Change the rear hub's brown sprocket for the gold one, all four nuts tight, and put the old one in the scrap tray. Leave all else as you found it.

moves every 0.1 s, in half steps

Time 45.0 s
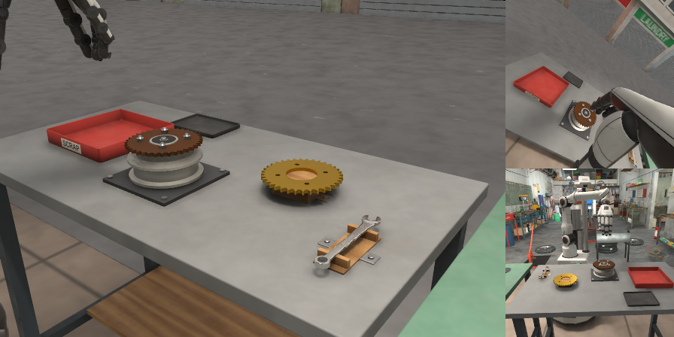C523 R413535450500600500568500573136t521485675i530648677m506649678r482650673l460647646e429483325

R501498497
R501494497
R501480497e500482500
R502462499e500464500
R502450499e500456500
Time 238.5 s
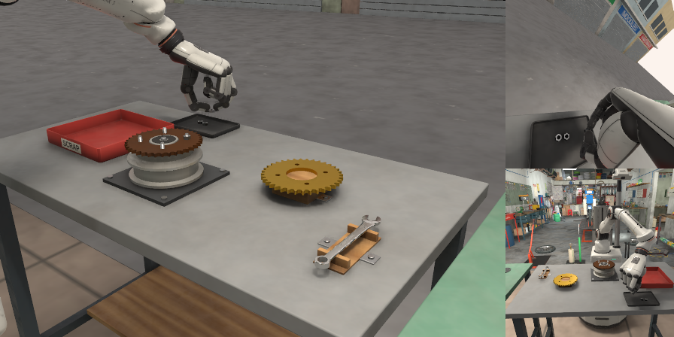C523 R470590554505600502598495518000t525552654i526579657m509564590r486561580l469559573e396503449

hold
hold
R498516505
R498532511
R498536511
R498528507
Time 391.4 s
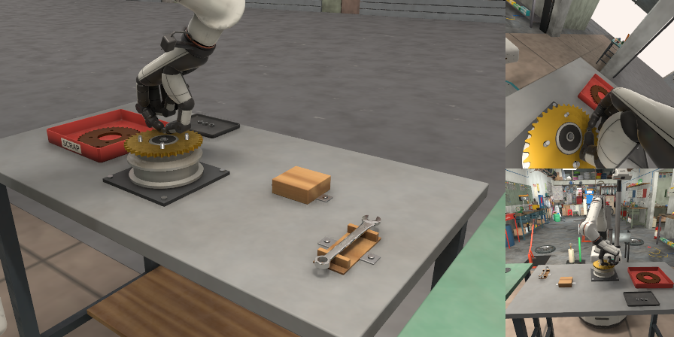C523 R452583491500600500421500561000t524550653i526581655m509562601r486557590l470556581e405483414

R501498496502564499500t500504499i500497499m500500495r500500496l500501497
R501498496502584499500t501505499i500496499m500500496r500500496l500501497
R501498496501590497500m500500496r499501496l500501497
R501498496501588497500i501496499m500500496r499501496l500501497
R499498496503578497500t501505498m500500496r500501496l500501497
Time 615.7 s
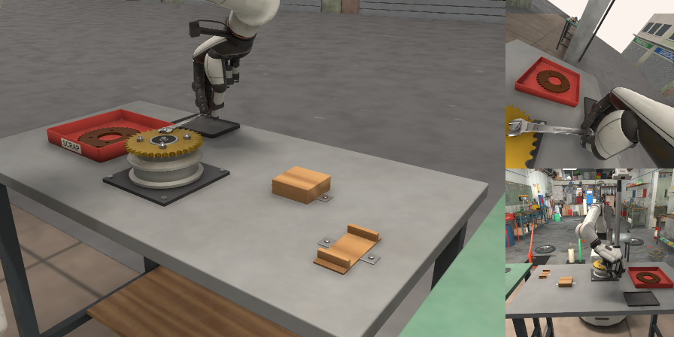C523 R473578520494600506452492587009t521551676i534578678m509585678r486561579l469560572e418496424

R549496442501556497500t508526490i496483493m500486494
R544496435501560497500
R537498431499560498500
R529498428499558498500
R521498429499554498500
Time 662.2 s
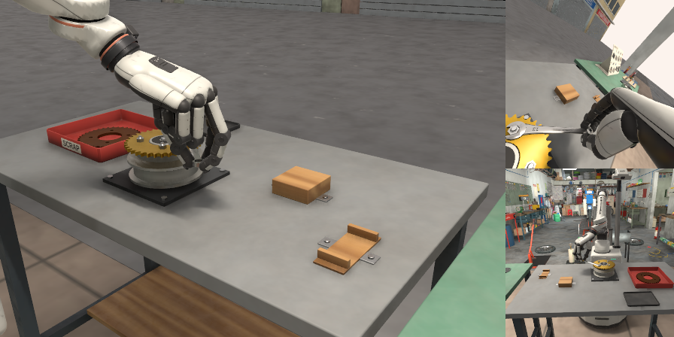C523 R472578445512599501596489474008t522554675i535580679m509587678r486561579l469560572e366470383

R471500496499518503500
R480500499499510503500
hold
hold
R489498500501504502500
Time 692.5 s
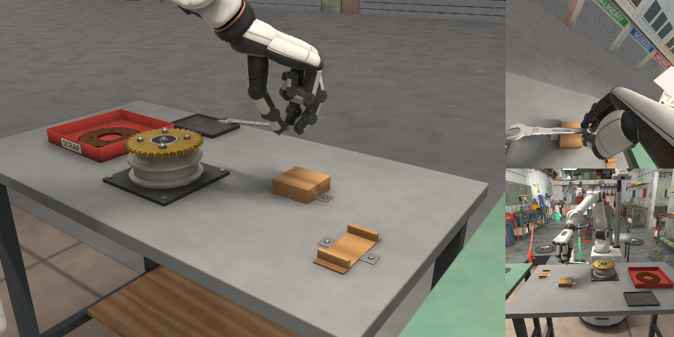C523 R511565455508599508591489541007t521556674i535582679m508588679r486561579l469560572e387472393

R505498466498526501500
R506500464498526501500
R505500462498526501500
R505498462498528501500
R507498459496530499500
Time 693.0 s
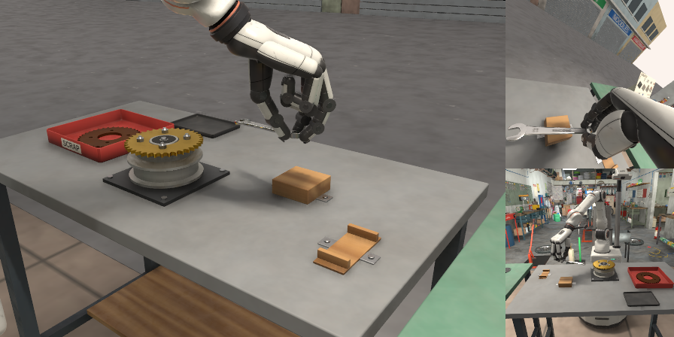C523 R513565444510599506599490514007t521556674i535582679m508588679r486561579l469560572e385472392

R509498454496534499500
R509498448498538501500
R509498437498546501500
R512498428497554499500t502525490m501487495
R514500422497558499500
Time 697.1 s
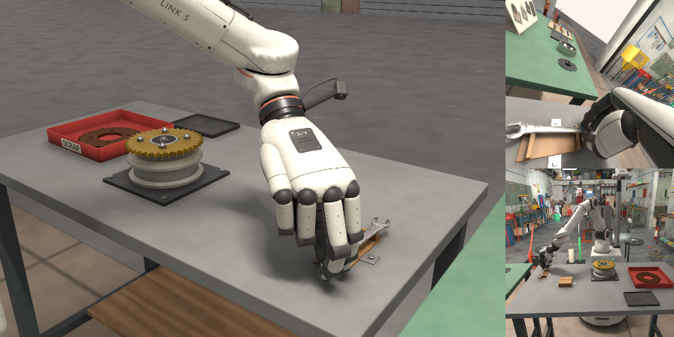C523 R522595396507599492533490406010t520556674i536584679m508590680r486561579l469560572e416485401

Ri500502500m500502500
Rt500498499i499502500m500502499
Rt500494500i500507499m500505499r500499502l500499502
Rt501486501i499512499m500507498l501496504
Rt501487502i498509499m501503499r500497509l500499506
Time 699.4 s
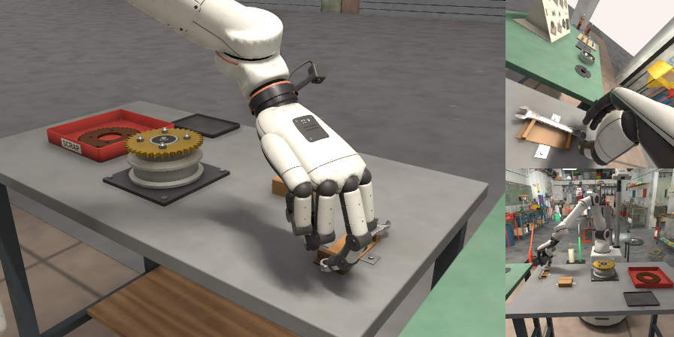C523 R523590393503600498559497419033t522539677i534593678m509593678r486557594l470555585e408480395

R508520499500508500500
R500514500
R498512501
R498508501
R497506499
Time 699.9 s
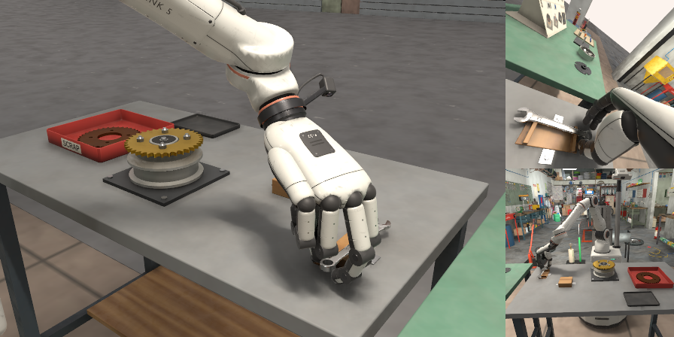C523 R524595394502600498556497417033t522539677i534593678m509593678r486557594l470555585e412482397

hold
hold
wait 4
Rt500506500i500494500m500494500
hold
Rt500506500i500494500m500494500
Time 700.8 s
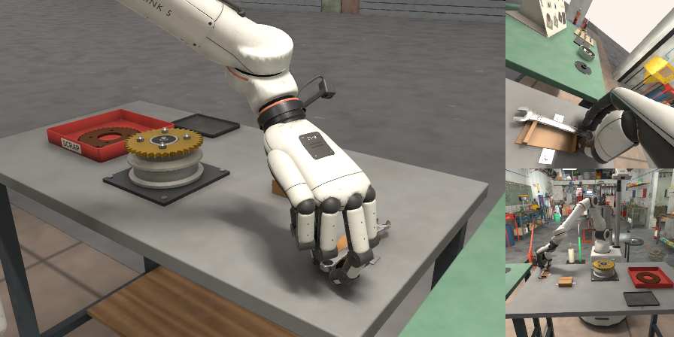C523 R524595393502600498556497417027t522542677i534591678m509590678r486557594l470555585e412482396

Rt499505500i500494500m500494500
Rt499505500i500494500m500494500
Rt500505500i500494500m500494500
Rt500500499i500494499m500500499
Ri500494500
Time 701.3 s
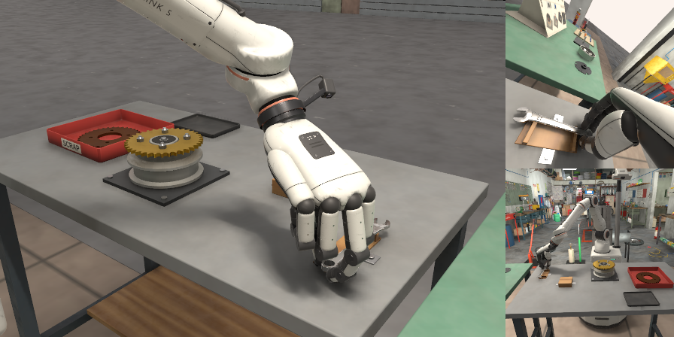C523 R524595393502600498556497417014t522547678i534580678m509584679r486557594l470555585e412482396

Ri500494500
Rt500507499i499499500m500496499
Rt501518495i498495497m499491497r500500497l500501497
Rt502524493i497492496m499489496r500500496l501500496
Ri498491496r500500496l501501496
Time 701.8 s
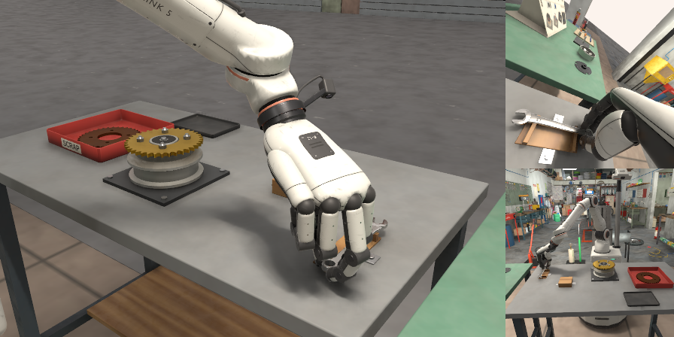C523 R524595393502600498556497417010t521549676i533578678m509584678r486557591l470556582e412482396

Ri498490496m499488495r500500496l501501496
Rt502521493i498489496r500500496
Rt502522493r500501496l500501497
Rm500488495r500501496l500501497
Rt503523492r500501496l500501497
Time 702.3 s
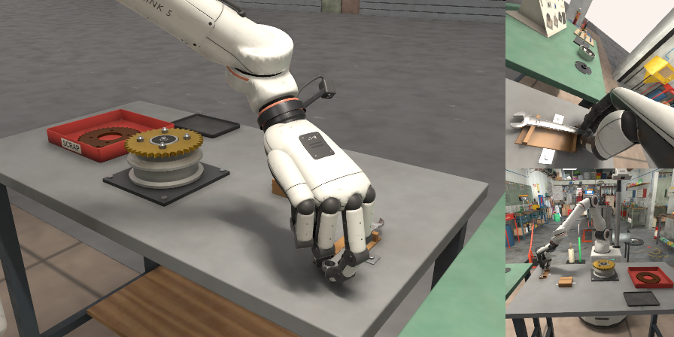C523 R524595393502600498556497417009t521550676i534578678m508583678r486558585l470558577e412482396

Ri497489496r500501496l500501497
Rt503524491i497488495m500487494r500501496l500501497
hold
R500494500t503525491m499486494r499502498l500501498
R500488500t503526491
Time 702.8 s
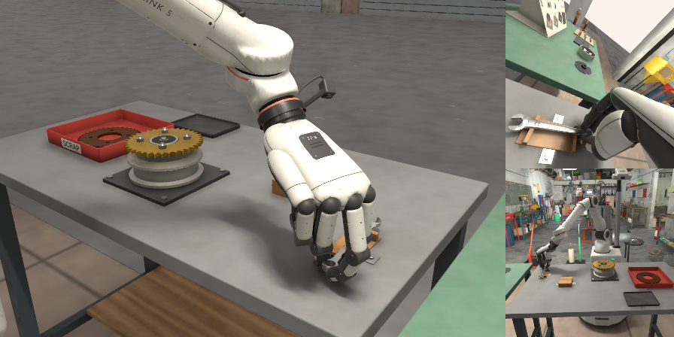C523 R524595393502600498556497417009t521550676i533577678m509583678r486559580l469559573e412482396

R497482499i497488495r499502499
R497474499t503527490i497487495m499485493
R498466501
R498460501t504528490
R497460499i497486494
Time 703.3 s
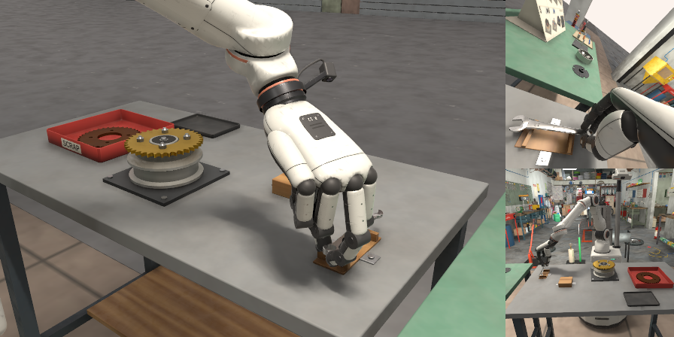C523 R524588393502600498556497417009t521550676i533578678m508583678r485561580l469560572e409480396

R499462498
R499474498
hold
hold
R498498501
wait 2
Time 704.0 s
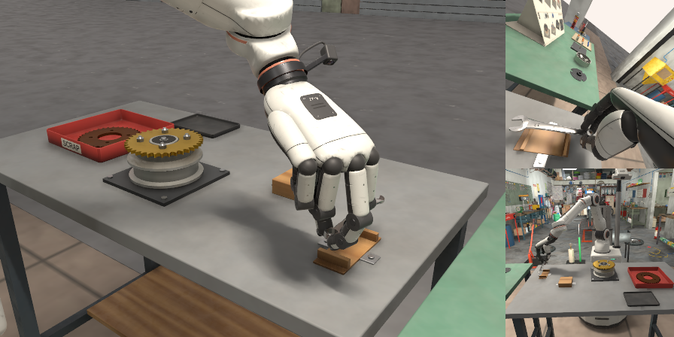C523 R524582393502600498556497417009t521550676i533577678m508583678r485561580l469560572e407479395

hold
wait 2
R498482501
R498464501
R496440501
R487432505500496500500
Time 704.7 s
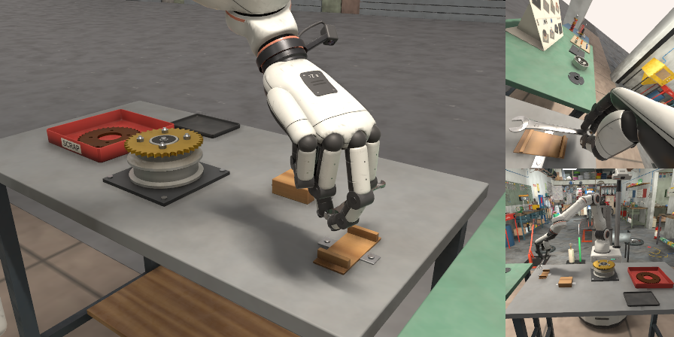C523 R523573394503600497556496417009t521550676i533577678m508583678r485561580l469560572e405478395

R457444522500488500500
R427466539500482500500
R409484548500478500500
R405494549500478500500
R407498549500478500500
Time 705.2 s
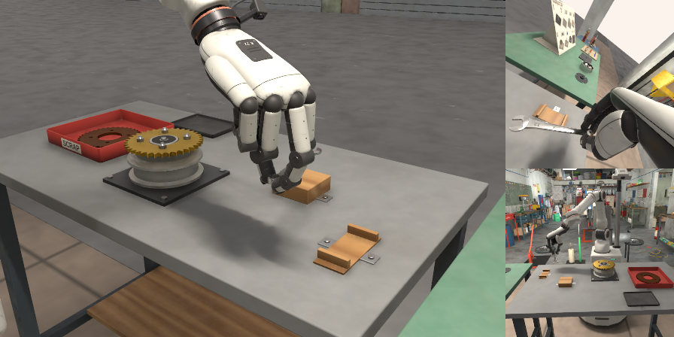C523 R505567403504600497569495427009t521550676i533578678m508583678r485561580l469560572e384472391

R408498551500478500500
R408498551501478502500
R410498550503478503500
R408498551503476503500
R407498549501476502500
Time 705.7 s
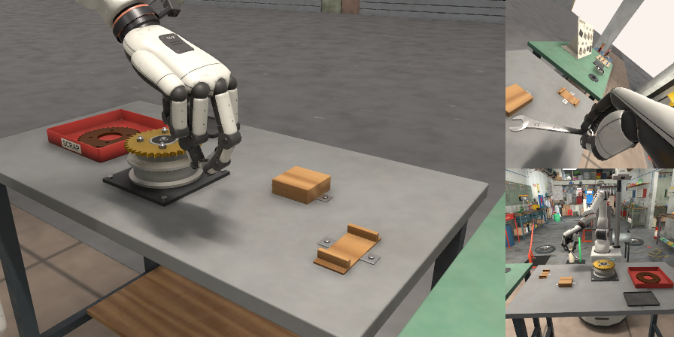C523 R478566419506600498584494446009t521550676i533577678m508583678r485561580l469560572e363470382

R407500549501478502500
R408500551501478504500
R410498550501478504500t503528490m500485493
R410500550503476503500
R420512544504480505500
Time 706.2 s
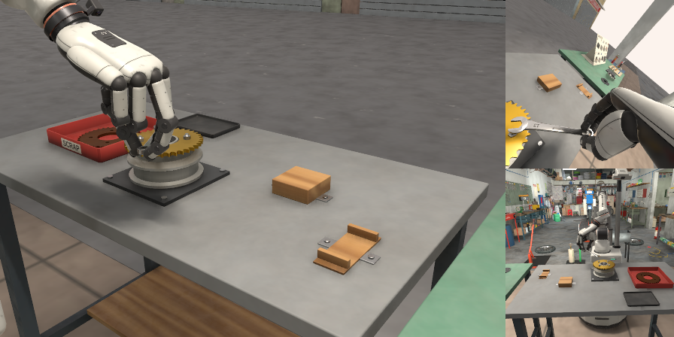C523 R453567432508600499593492465009t521550676i533577678m509583678r485561580l469560572e351474366

R436526536502484506500
R463538520501490504500
R488544507
R500536500
R500526500
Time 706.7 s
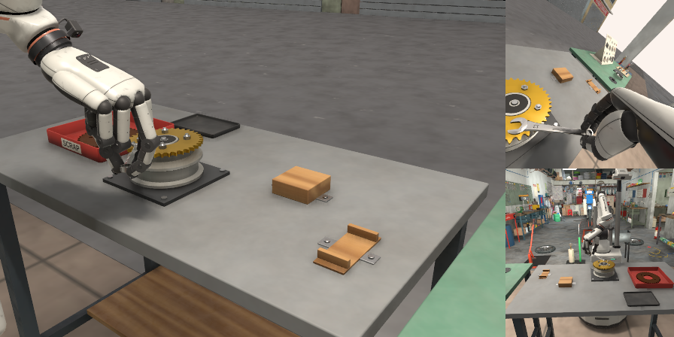C523 R446576436506600499595494470009t521550676i533577678m509583678r485561580l469560572e353474364

R499512498
R499504498
hold
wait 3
R504500501
hold
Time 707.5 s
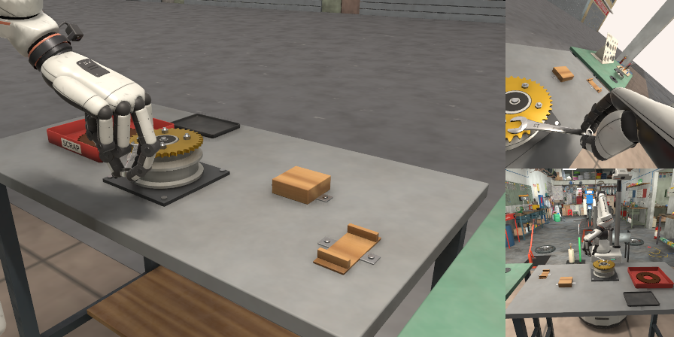C523 R446577436506600500595494470009t521550676i533577677m509583678r485561580l469560572e353474364

hold
hold
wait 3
R505498502
R508498504
R505500502501502502500
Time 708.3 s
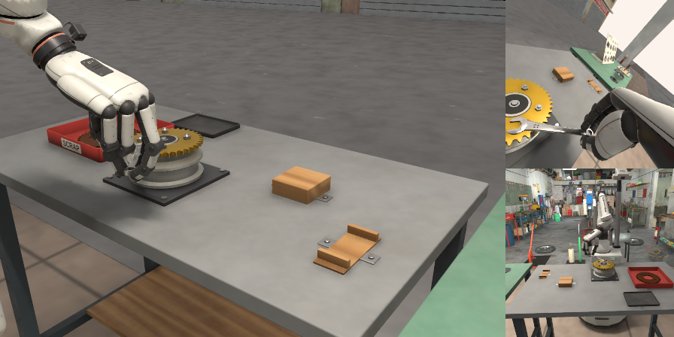C523 R447577436506600500595494470009t520550676i533577677m509583678r485561580l469560572e354473365

hold
hold
R500498500
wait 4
R501500502
R500500506
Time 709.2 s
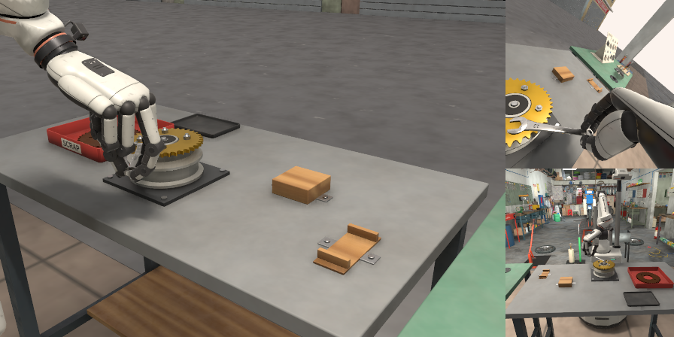C523 R447577437505600500595495469009t521550676i533577677m509583678r485561580l469560572e354473366

R501498508
R500498506
R497500503500498500500
R494500502
R489498500500502500500
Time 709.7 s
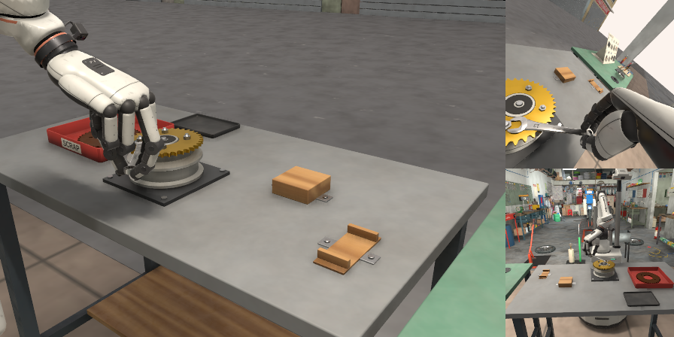C523 R446577438505600500595495470009t521550676i533577677m509583678r485561580l469560572e355473367

R483498500500508500500t504528490m499484492
R478500499500514500500
R477500502500516500500
R475500503501518502500
R475500503501518502500
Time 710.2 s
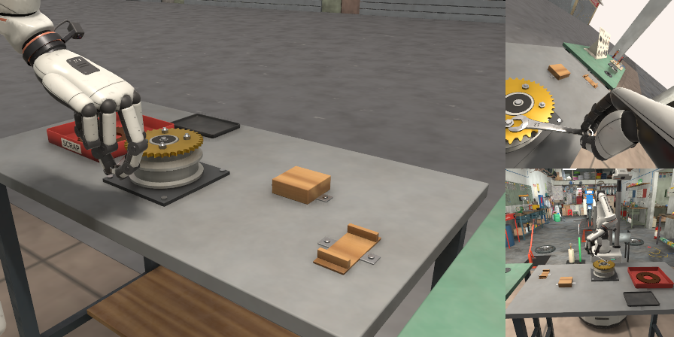C523 R441577438506600499591494460009t521550676i533577677m508583677r485561580l469560572e358473366

R478500504499518503500
R482500504499516503500
R493500505
R499502503501502502500
hold
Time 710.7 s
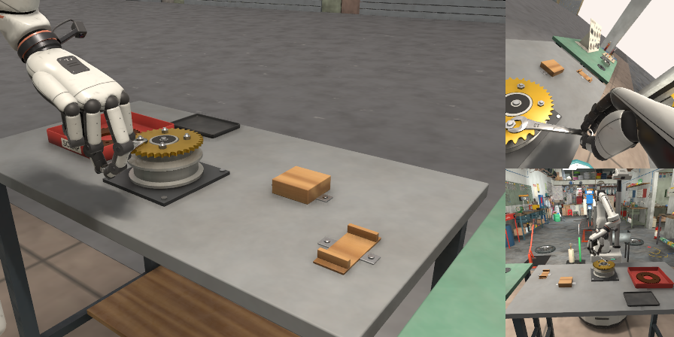C523 R437578439505600499586495448009t521550676i533577677m508583677r485561580l469560572e360472369

R502500499
hold
hold
R500498500
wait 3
R501500504
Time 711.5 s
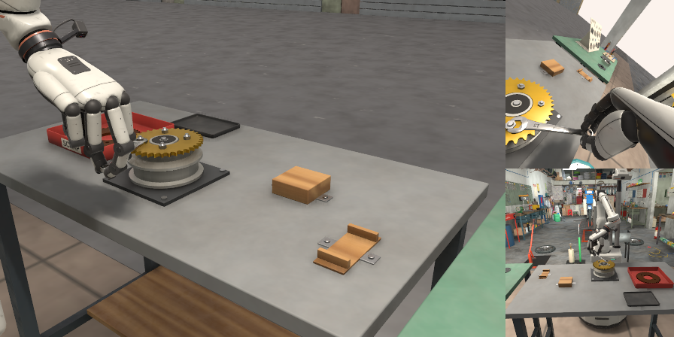C523 R437577440505600499586495448009t521550676i533577677m508583677r485561580l469560572e360472369

R503500508
R502502510
R497504510500502500500
R486502507500512500500
R471498508500524500500
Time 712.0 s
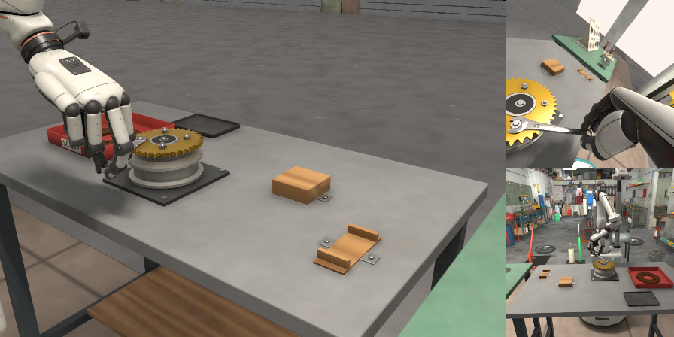C523 R436578442505600498584495445009t520550676i533577677m508583677r485561580l469560572e362471372

R454498514500538500500
R442498523500548500500
R436500534500556500500
R435500545501562502500
R439502554501564504500
